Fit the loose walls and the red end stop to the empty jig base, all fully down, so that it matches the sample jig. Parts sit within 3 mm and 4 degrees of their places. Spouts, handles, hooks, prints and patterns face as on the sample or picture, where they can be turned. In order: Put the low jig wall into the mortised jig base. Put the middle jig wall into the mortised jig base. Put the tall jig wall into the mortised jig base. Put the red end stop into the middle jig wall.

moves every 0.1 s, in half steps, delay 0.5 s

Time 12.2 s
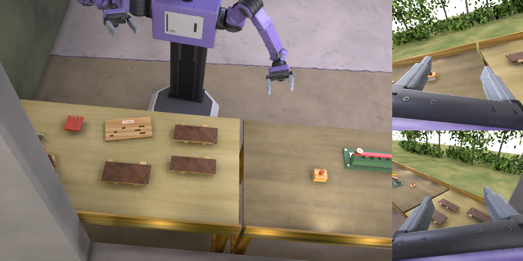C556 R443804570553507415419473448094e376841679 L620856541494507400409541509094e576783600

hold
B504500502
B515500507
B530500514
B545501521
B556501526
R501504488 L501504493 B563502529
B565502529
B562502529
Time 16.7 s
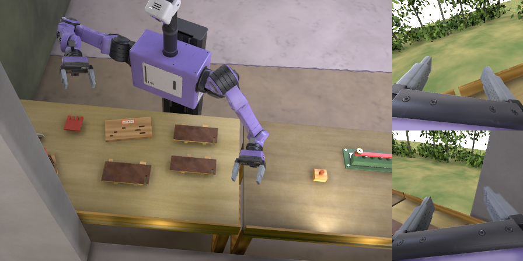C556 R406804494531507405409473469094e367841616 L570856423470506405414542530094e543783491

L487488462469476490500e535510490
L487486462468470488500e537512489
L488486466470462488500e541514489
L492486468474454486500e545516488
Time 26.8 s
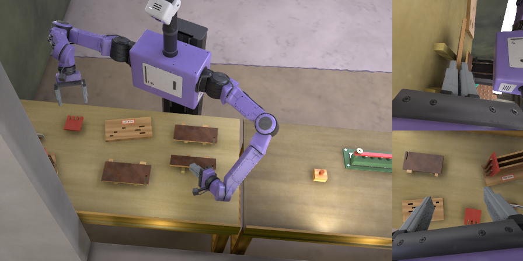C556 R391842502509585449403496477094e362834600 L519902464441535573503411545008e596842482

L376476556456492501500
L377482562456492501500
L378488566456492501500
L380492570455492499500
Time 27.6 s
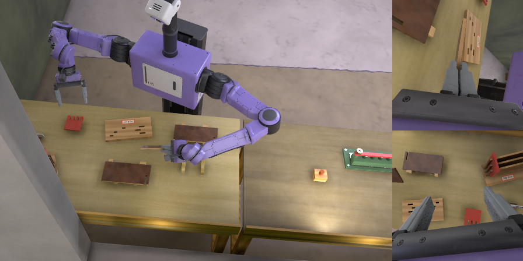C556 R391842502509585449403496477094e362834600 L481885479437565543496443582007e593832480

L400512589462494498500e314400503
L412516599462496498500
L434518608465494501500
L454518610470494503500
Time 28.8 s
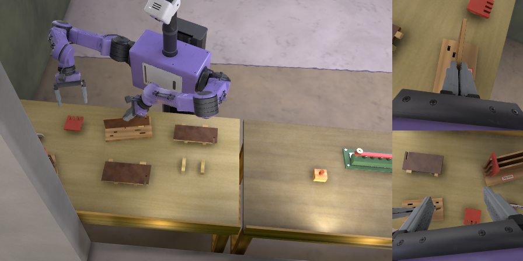C556 R391842502509585449403496477094e362834601 L439889520436576490485500599007e525801477

L500502500
L500506500499500498500
L502510499
L500512500
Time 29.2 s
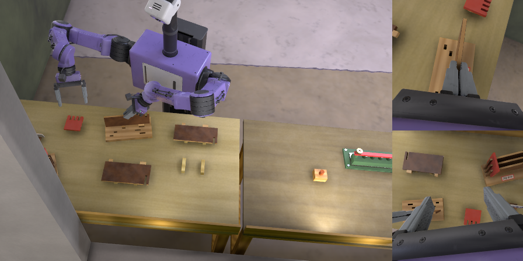C556 R391842502509585449403496477094e362834601 L439889521436576490485500599007e524801477

L500512500
L500512500
L503512501
L503512501
L501512502
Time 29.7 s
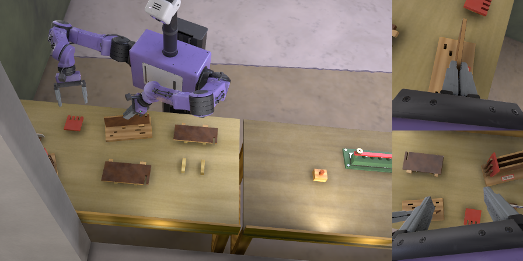C556 R391842502509585449403496477094e362834601 L439890521437577490485501599007e523802477

L500514500
L500514500
L502516499
L502518499
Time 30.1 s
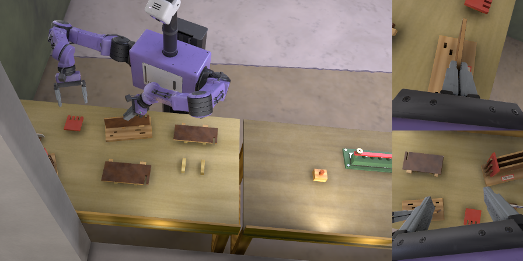C556 R391842502509585449403496477094e362834601 L439892521437577490486501599007e522803476

L500520500
L500520500
L500518500
L502518499
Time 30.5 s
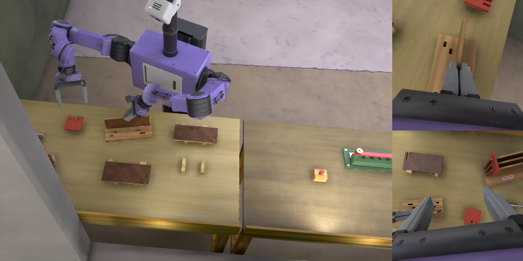C556 R391842502509585449403496477094e362834601 L439894522437577490486501599007e521804476

L502522499
L501520497
L501514497
L502510499
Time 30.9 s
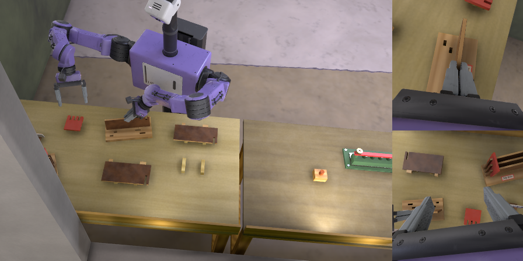C556 R391842502509585449403496477094e362834601 L440896522437577490485501599007e520805476

L502504499
hold
hold
L500502500
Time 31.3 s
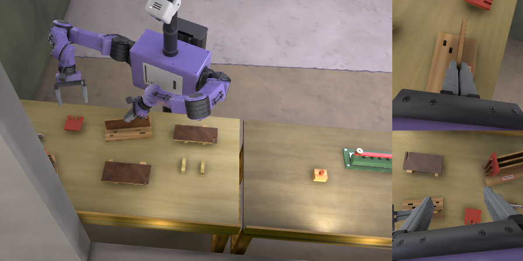C556 R391842502509585449403496477094e362834601 L440896522436576490486501599007e520806476

hold
hold
hold
L500500500501500497519
hold
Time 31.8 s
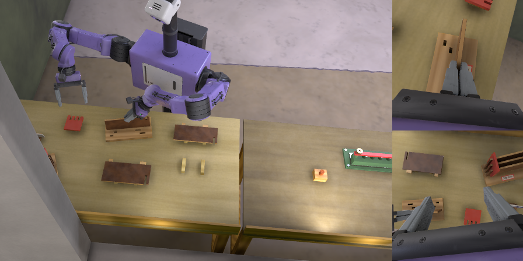C556 R391842502509585449403496477094e362834601 L440896521436576490485501599007e520806475

hold
hold
hold
hold
L500494500
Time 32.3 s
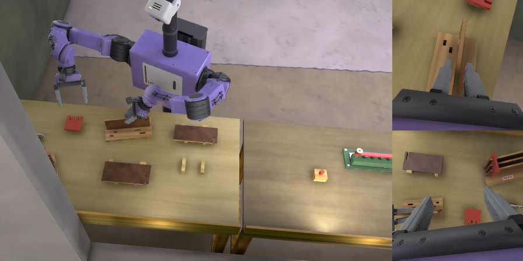C556 R391842502509585449403496477094e362834601 L440896522437577490485501599026e520806476

L499484498e510484507
L497468493502502499500e525476506
L496456482504502500500
L501456460515504499500
L511466439525504502500
L532482418536506501500
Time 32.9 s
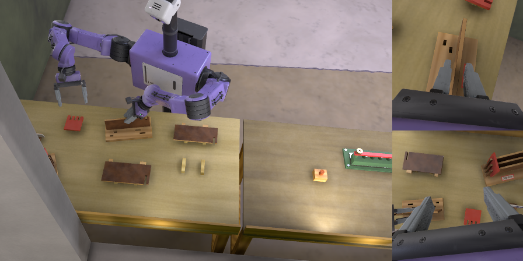C556 R391842502509585449403496477094e362834601 L439895521437577490485501599026e521805476

L556496412540508501500
L577504411540508501500
L592504417539506504500
L605506427537504503500
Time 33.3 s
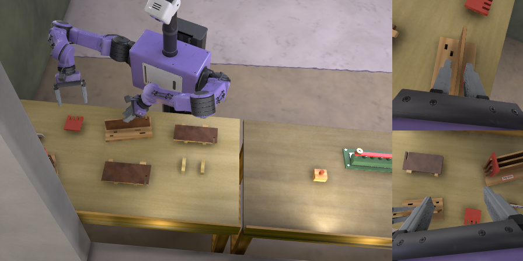C556 R391842502509585449403496477094e362834601 L439889518437578495487496599026e532802474

L615510439536506501500
L626512454535508499500
L631512467535508499500
L635512485535508499500
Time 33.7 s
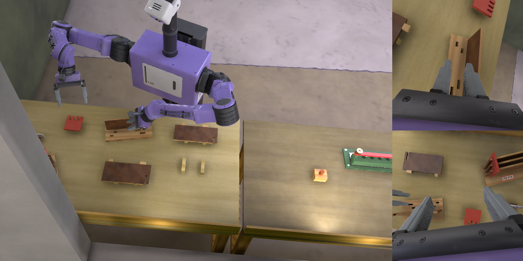C556 R391842502509585449403496477094e362834601 L449888503437576515491474596026e558808470

L636514498535508499500
L636516516536508501500
L634518527538510500500
L631520540540510501500
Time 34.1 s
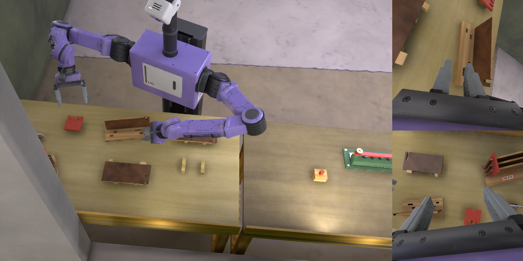C556 R391842502509585449403496477094e362834601 L465889493436571530494457590026e580824473

L627524544541510498500
L617530538543510497500
L602536525541510498500
L577534508532510498500
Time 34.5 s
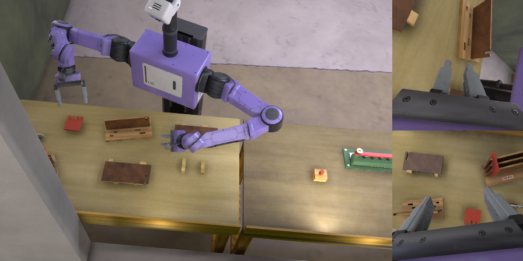C556 R391842502509585449403496477094e362834601 L491891491436561547498438578026e606841494

L549528501523508498500
L526516499
hold
L503502501
